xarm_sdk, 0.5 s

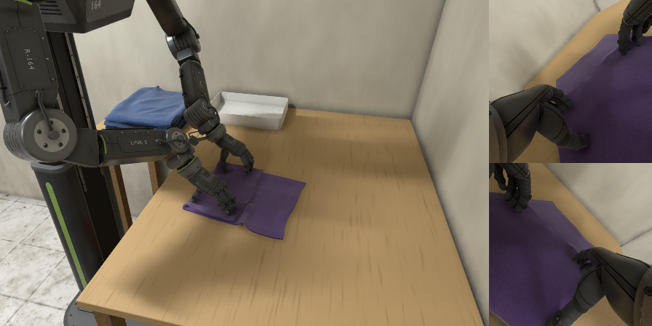R 365 -76 15, 2 0 -100, 100 -3 2, 81, tips 13 -19 99, 18 96 101, 3 100 103, -10 89 103, -24 86 87. L 383 84 20, 9 -1 -100, -99 6 -9, 54, tips 12 -6 105, 18 -73 105, 3 -73 105, -11 -74 103, -24 -74 92. Base. Camera 610 -766 612, -19 82 -54, 97 23 0
right.set_servo_cartesian([365.2, -75.8, 14.8, 179.0, 0.2, 88.4])
right.set_gripper_position(850)
right.move_thumb(13.3, -18.5, 98.8)
right.move_index(17.8, 95.6, 100.9)
right.move_middle(3.1, 99.7, 102.6)
right.move_ring(-10.2, 89.4, 102.7)
right.move_little(-23.5, 86.5, 86.6)
left.set_servo_cartesian([383.5, 84.3, 20.3, -174.6, -0.3, -93.6])
left.set_gripper_position(573)
left.move_thumb(12.4, -5.7, 104.9)
left.move_index(17.7, -72.8, 105.2)
left.move_middle(3.0, -72.6, 105.1)
left.move_ring(-10.9, -73.6, 102.6)
left.move_little(-23.5, -74.5, 91.9)
base.move(0.0, 0.0, 0.0)

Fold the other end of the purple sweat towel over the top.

right.set_servo_cartesian([373.7, -75.9, 14.6, 179.0, 0.2, 88.4])
right.move_thumb(15.8, -8.2, 103.1)
right.move_index(17.8, 88.8, 104.2)
right.move_middle(3.4, 92.2, 104.9)
right.move_ring(-10.2, 90.0, 102.5)
right.move_little(-24.1, 87.8, 85.5)
left.set_servo_cartesian([383.2, 85.0, 18.6, -174.4, -0.2, -93.6])
left.set_gripper_position(572)
left.move_thumb(12.6, -6.6, 104.6)
left.move_index(17.7, -73.0, 105.2)
left.move_middle(3.1, -72.8, 105.1)
left.move_ring(-10.9, -73.8, 102.6)
left.move_little(-23.3, -73.7, 91.9)
